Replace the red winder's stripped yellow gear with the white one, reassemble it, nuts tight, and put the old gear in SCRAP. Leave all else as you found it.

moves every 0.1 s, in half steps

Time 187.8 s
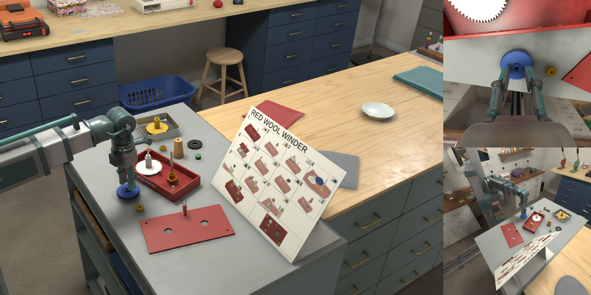C534 R431734543501600500575500434031e411678528

hold
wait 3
R500508500
R500516500
R500520500
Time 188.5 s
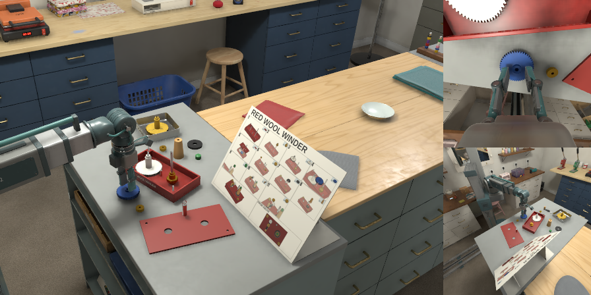C534 R431735543501600500575500434031e411679528

R500520500
R500516500
R500512500
hold
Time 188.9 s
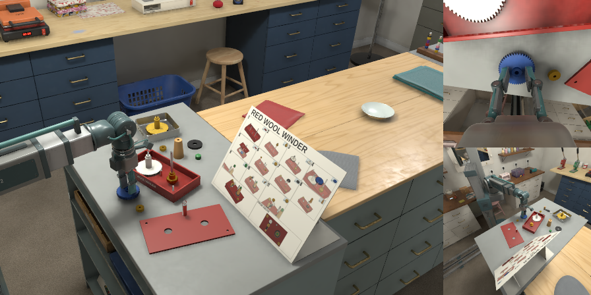C534 R431738543500600500575500434031e411682528

hold
hold
R500500500500502500478
hold
hold
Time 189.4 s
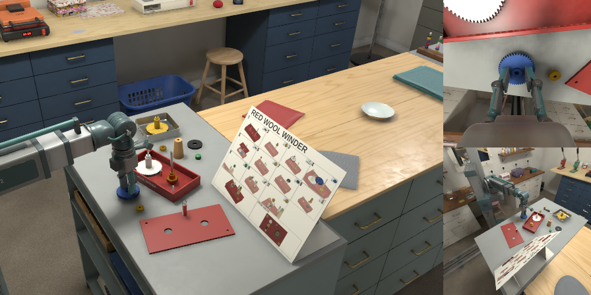C534 R431738543501600500574500433028e411682528

hold
hold
hold
hold
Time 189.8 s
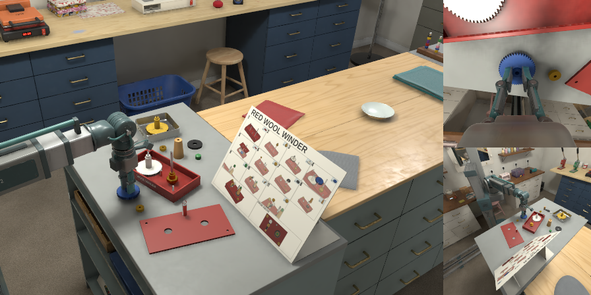C534 R431738543501600500574500433019e411682528

hold
hold
hold
R500488500
R500474503
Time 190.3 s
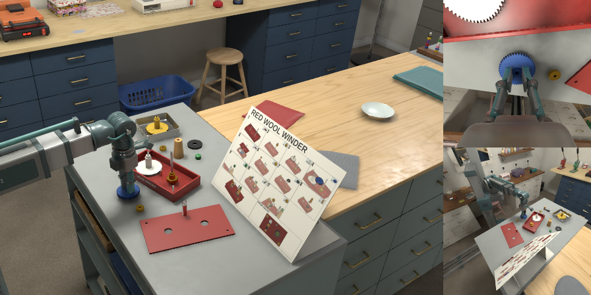C534 R431737543500600500574500433019e411682528

R507454508
R515444516
R535440533
R554444552500502503500
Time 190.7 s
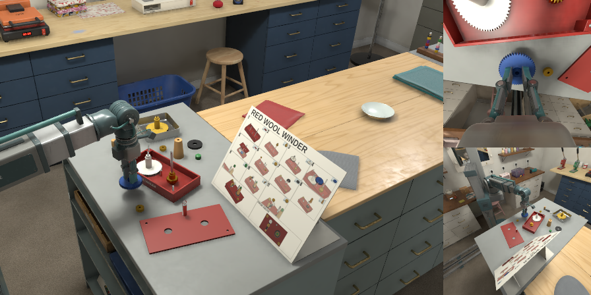C534 R435728547501600500574500433019e414675530

R575454570500504503500
R585466580500506500500
R585482580
R576494573500504500500
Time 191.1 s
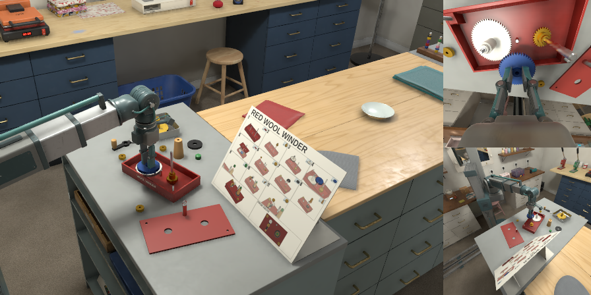C534 R448723560500600500572500431019e427669543

R557504554
R540510537
R522512521501502498500
R512512511
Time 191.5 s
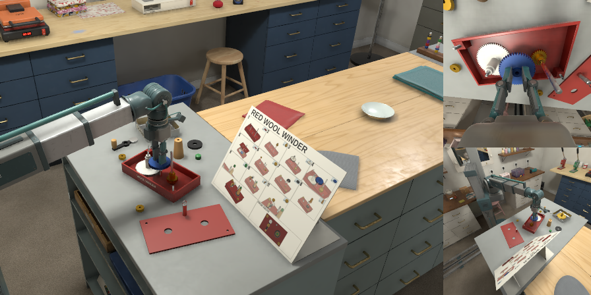C534 R455724566500600500571500430019e436670550

hold
hold
hold
R500500500
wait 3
R500506500
R500512500
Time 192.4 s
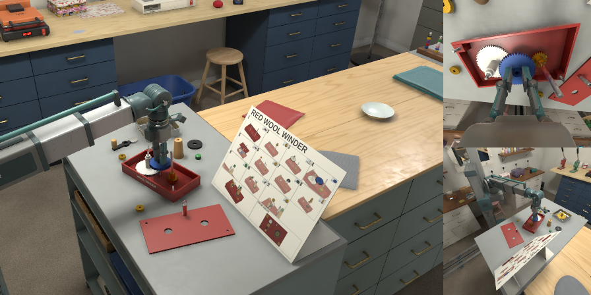C534 R455725566500600500571500430019e436671550

R500514500
R500514500
R500512500
R498510499
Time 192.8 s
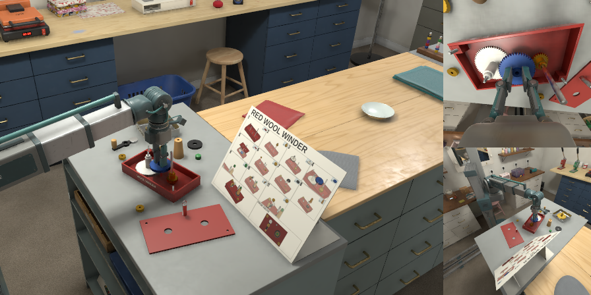C534 R455728566500600500571500430019e436673550

R500508500
R500508500
hold
hold
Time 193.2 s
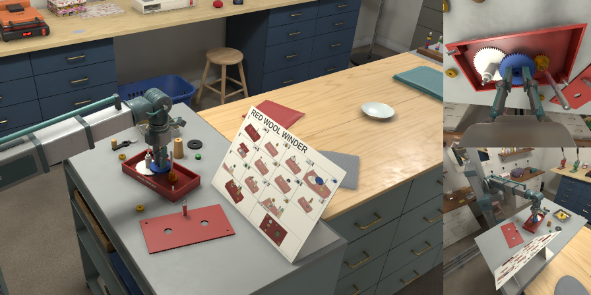C534 R455729566500600500571500430019e436674550

hold
hold
R500506500
R500512500
R500520500
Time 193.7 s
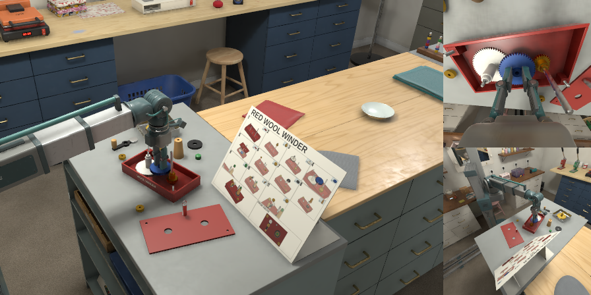C534 R455730566500600500571500430019e436675550

R500524500
R500524500
R498520499
R498514499
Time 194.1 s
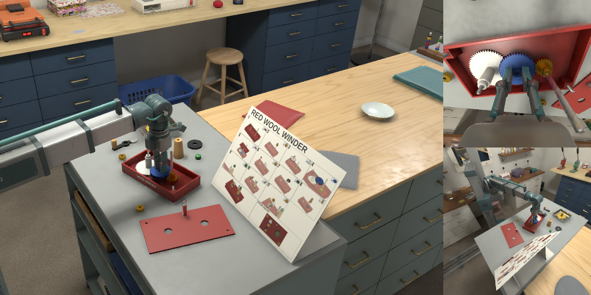C534 R455734566500600500571500430019e436678550

R500510500
hold
R500502500
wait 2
R500502500500500500513
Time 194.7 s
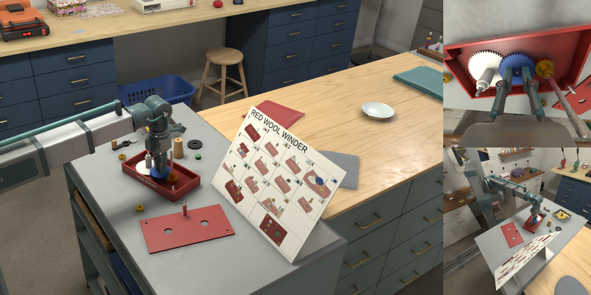C534 R455735566500600500571500430019e436679550

hold
hold
hold
R500500500
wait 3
R500492500
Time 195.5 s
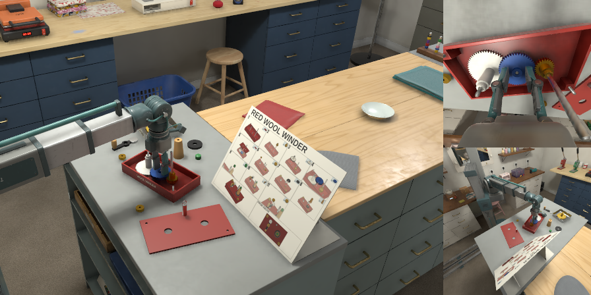C534 R455735566500600500571500430032e436679550

R500482500
R500468500
R500458500500500500495
R500440500
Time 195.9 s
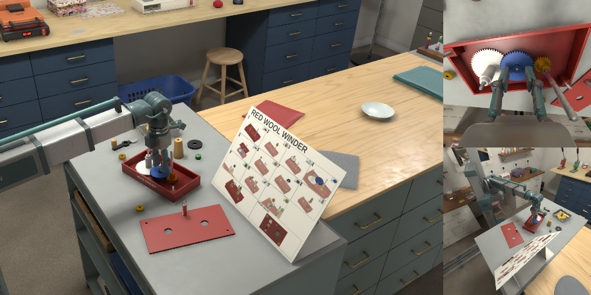C534 R455731566500600500571500430032e436676550

R501422498
R504398495
R505384489500502500500
R510372480500506500500
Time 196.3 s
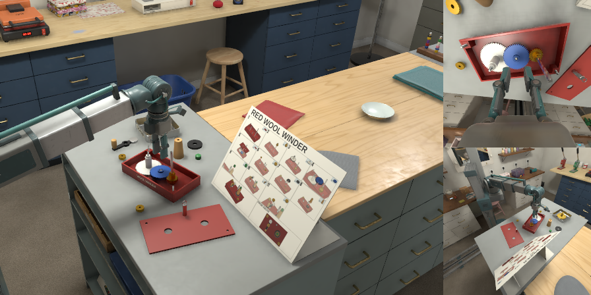C534 R456715566500600500571500430027e436662550

R516368467499510502500
R528378444499516502500
R539402422499522502500
R551448399500528500500
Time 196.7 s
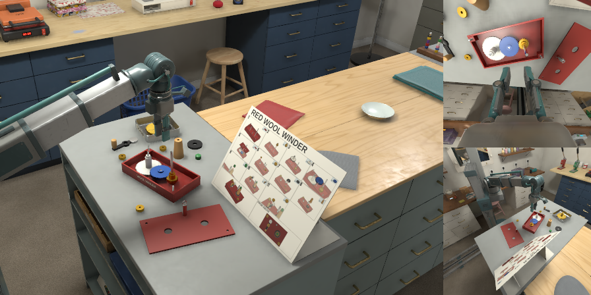C534 R460695558500600500565500424027e440645544

R558494386500530500500
R559540385500532500500
R556570390500530500500
R550590401498528499500
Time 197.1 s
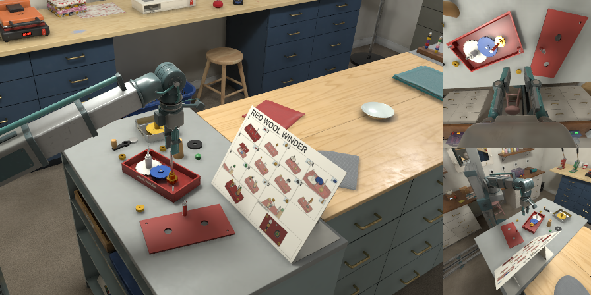C534 R469698539500600501551501414027e448647527

R547600408498524499500
R542602419498522499500
R536598430500520500500
R525580449500514500500
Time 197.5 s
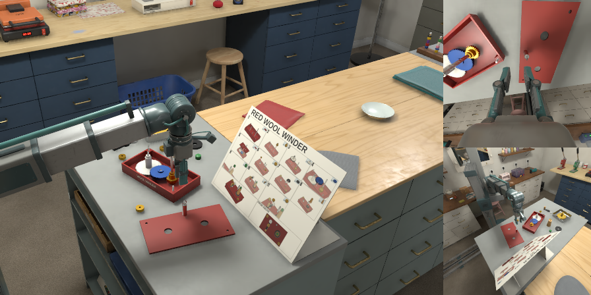C534 R477715525500600500538500408027e454662515

R515562466500510500500
R509540481
R504526491
R502514497
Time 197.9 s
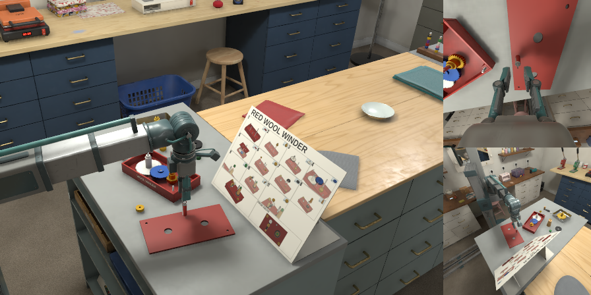C534 R479723520500600501534501406027e456669511

hold
hold
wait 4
R500508500
R500520500
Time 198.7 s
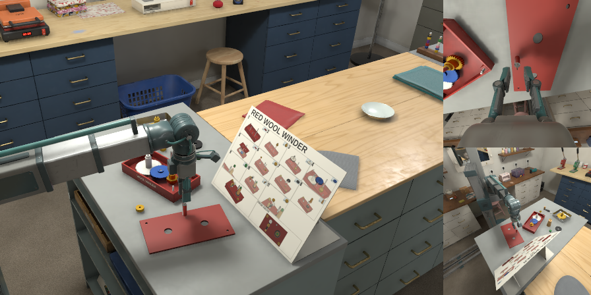C534 R479724520500600500534500406027e456670511

R500540500
R500556500498500499500
R500568500
R498568499
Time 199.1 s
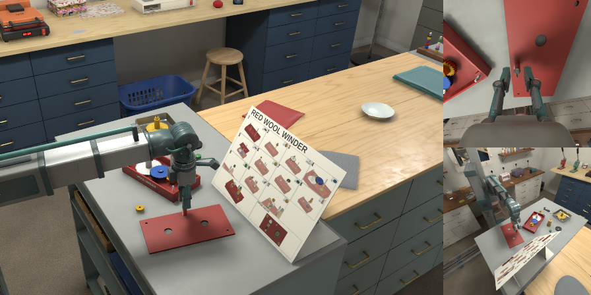C534 R479732520500600500534500406027e456677511

R500556500
R500538500
R500524500
R500514500
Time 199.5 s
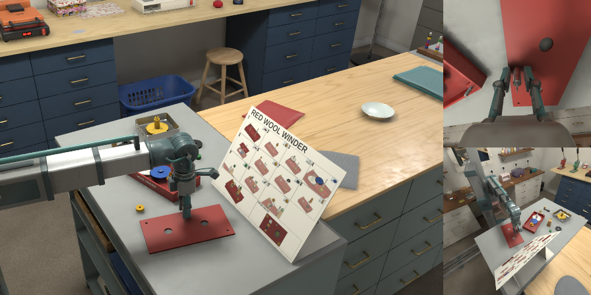C534 R479740520500600500534500406027e455684511

hold
hold
R500500500500500500473
hold
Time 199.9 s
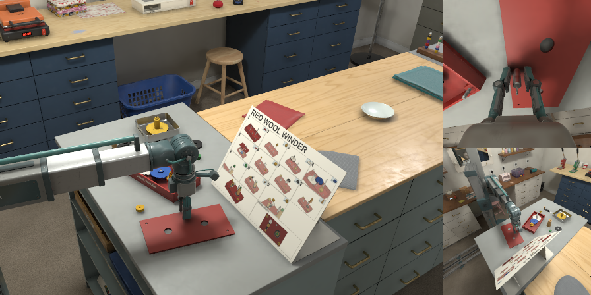C534 R479741520500600500534500406027e455684511

hold
hold
hold
hold
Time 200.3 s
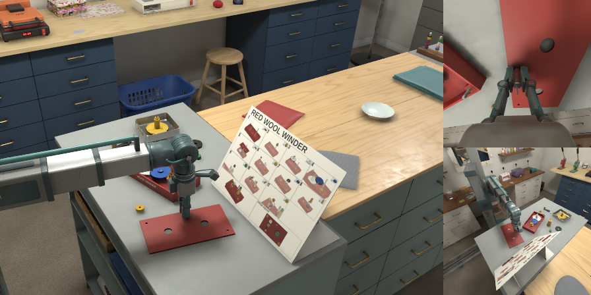C534 R479741520500600500534500406013e455684511

hold
hold
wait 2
R500488500
R500472500
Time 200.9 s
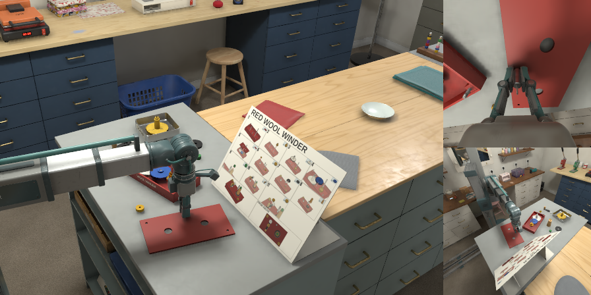C534 R479741520500600500534500406013e455684511

R499448502500502500500
R497430508500504500500
R493412522500512500500
R490400537500520500500
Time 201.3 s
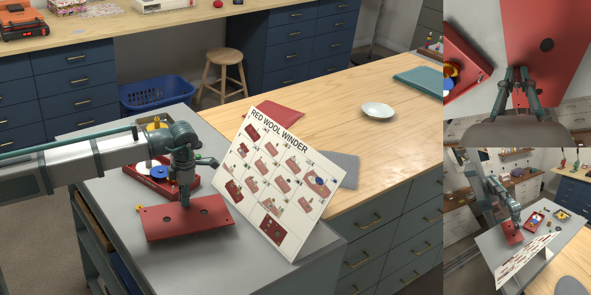C534 R478729522500600500530500405013e455676512

R485394558500532500500
R480396575500540500500
R477404592499548502500
R475412603497554500500
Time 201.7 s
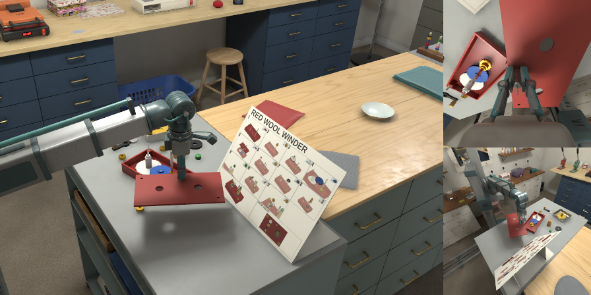C534 R475712535500600500507500400013e453661522

R472424613500560500500
R470432619500562500500
R468444622500564500500
R468454625500566500500
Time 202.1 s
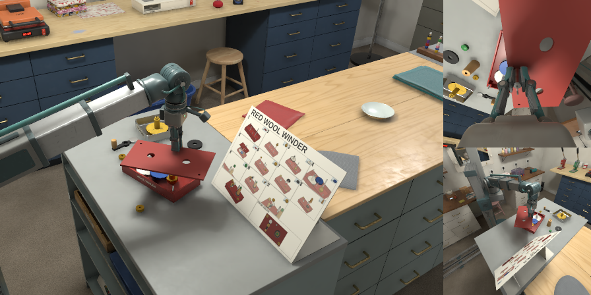C534 R470701555500600500471500404013e450650539

R469468621500564500500
R473478609500558500500
R479494583500546500500
R485504558500532500500
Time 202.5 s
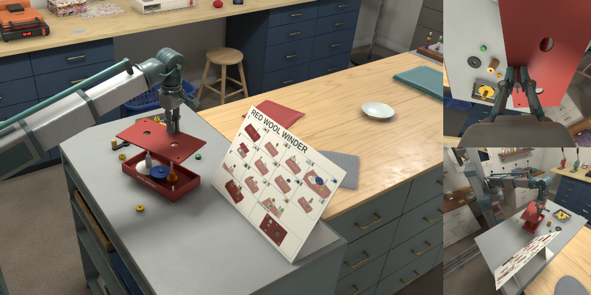C534 R466698572500600500441500419013e447647556

R491512533500518500500
R495512516
R498508506
R499502502499502502500
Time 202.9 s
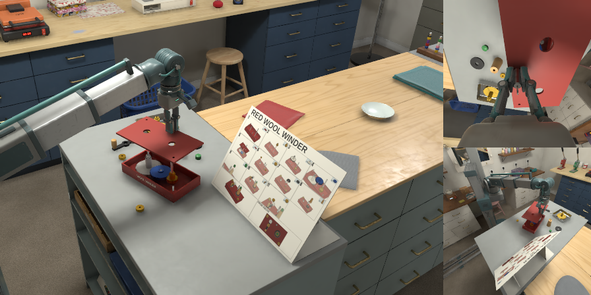C534 R465700575501600500437500422013e446648560

hold
hold
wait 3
R500504500499500502500
R500512500498502503500
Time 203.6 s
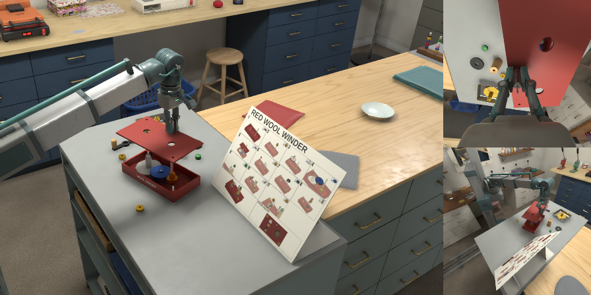C534 R465700575500600500437500423013e446649560

R499524502
R499538502
R500558500
R500576500
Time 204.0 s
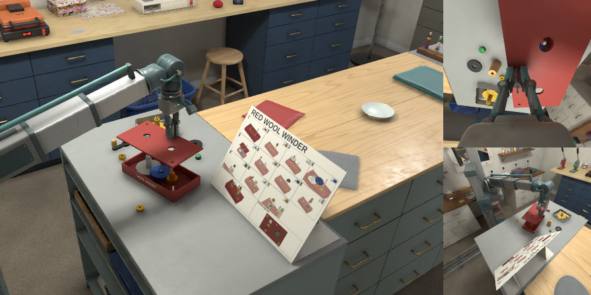C534 R465706576499600499436499423013e446654560

R498586499
R498586499
R498570499
R500552500
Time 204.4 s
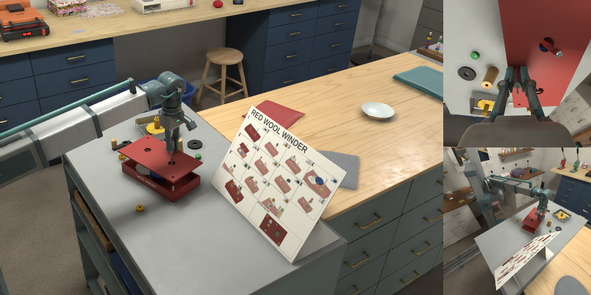C534 R465720575499600499436499423013e446666560

R500534500
R500522500
R500512500
R500510500
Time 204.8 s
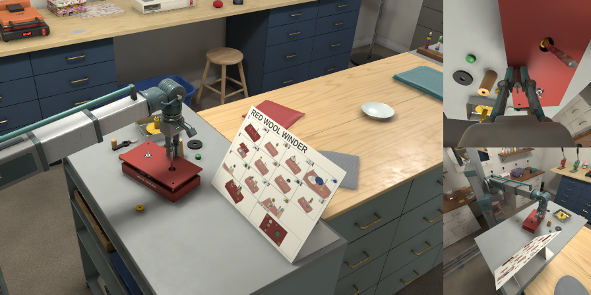C534 R465725575499600499436499423013e446671560

R500506500
R500508500
R500510500
R500514500
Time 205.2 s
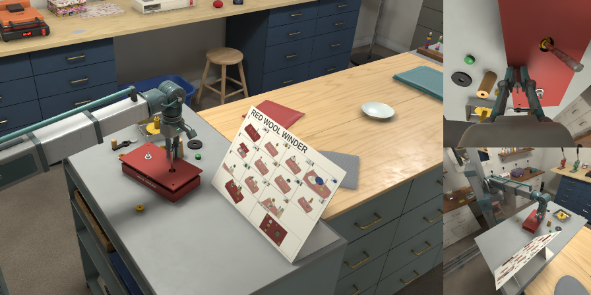C534 R465727575499600499436499423013e446672560

R500516500
R498518499
R498516499
R498512499
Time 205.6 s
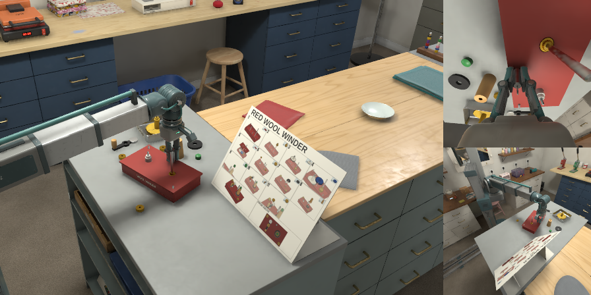C534 R465730575499600499436499423013e446675560

R500506500
hold
R500500500500500500500
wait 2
R500502500500500500514
hold
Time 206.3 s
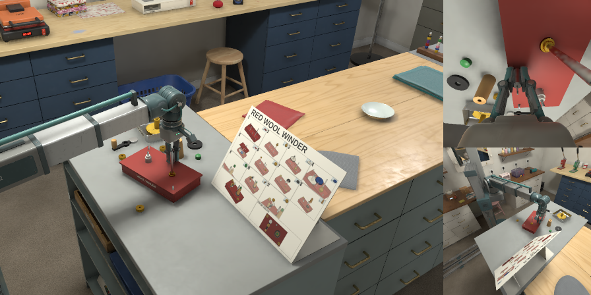C534 R465731575499600499436499423013e446676560

hold
hold
hold
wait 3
R500488500501500498500
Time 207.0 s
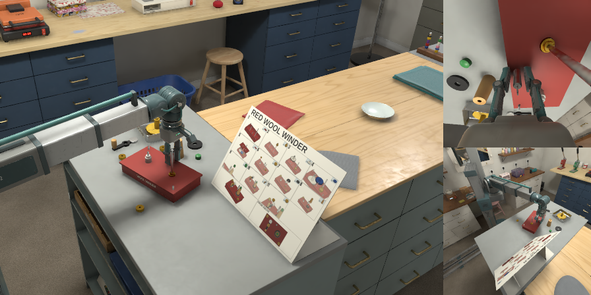C534 R465731575499600499436499423027e446676560

R500472500
R500450500
R500432500
R500422500
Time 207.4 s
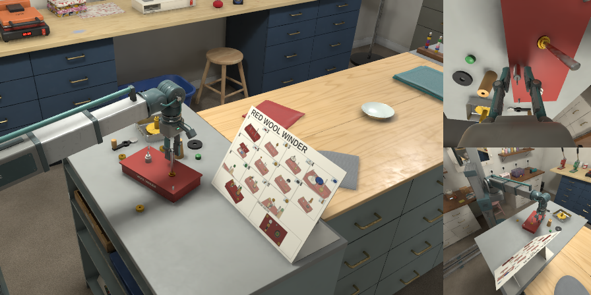C534 R465725575500600500436500423027e445670560

R500422503500494500508
R494436518500466500500
R487456538500432500500
R478478553500404500500
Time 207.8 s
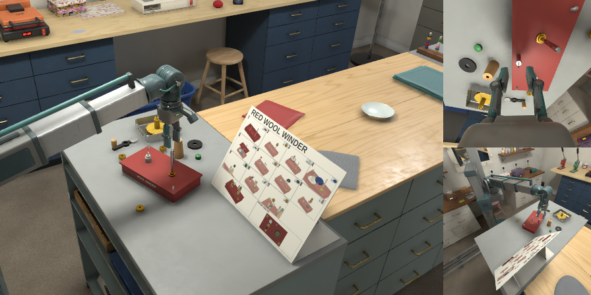C534 R464713578500600500449500414035e445660562

R478494561500390500500
R477504562500386500500
R477510562500384500500
R477512562500384500500
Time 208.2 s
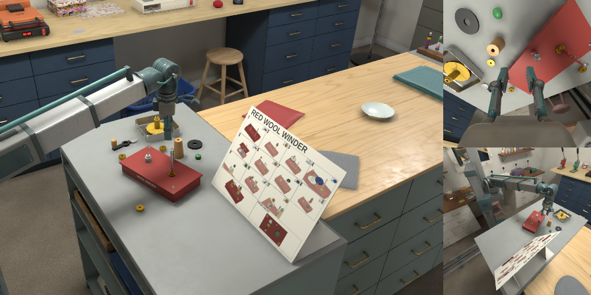C534 R460713588500600500511500401035e442660571

R476514564502382501500
R476516564502382501500
R476520564500382500500
R477522562500384500500
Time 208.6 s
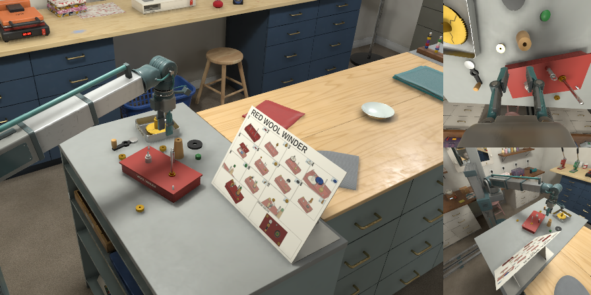C534 R456716599500600500571500430035e439662581

R478526561500388500500
R481526553500404500500
R485526541500424500500
R491522526500450500500
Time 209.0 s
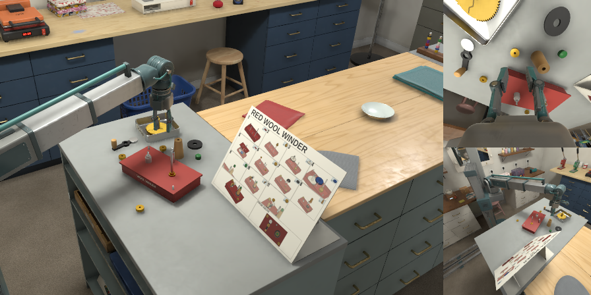C534 R453720608500600500598500481035e436666589

R495518514500472500500
hold
R499504502
hold
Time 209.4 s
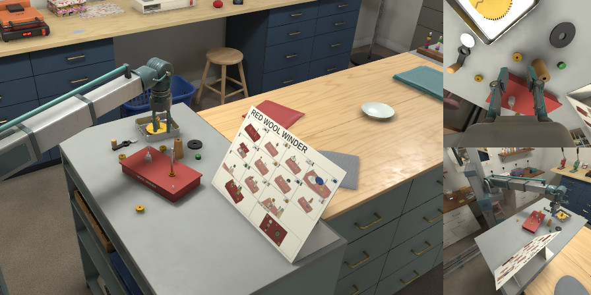C534 R452722610500600500600500493035e436668591

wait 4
R500508500
R500518500
R500532500
R500546500
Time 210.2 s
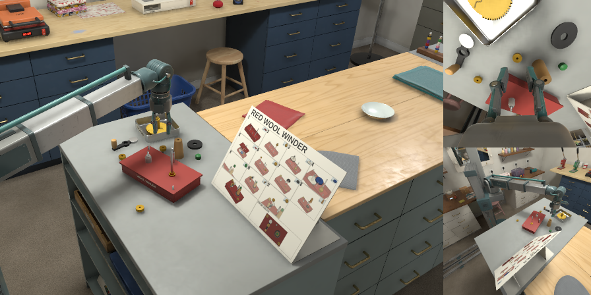C534 R452724610500600500600500493035e436670591

R500564500
R500576500
R500574500
R500562500
